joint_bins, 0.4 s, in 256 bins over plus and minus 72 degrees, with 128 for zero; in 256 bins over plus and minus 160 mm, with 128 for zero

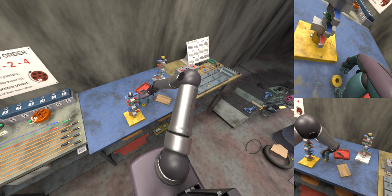R joints 36 62 30 80 16 43 -103, 594 -45 891, 1 0 -100, 34 94 0, 45, tips 15 17 124, 23 77 125, 6 77 125, -10 40 66, -22 39 60. Torso joints 754. Base. Head -19 48. Camera 17 126 1638, 63 -22 -75, -33 -94 0

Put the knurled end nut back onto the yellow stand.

128 132 128 127 127 126 126 93 128 132 128 128 124 128 128 125 128 128 128 128 128 128 128 128 128 128 128 128 128
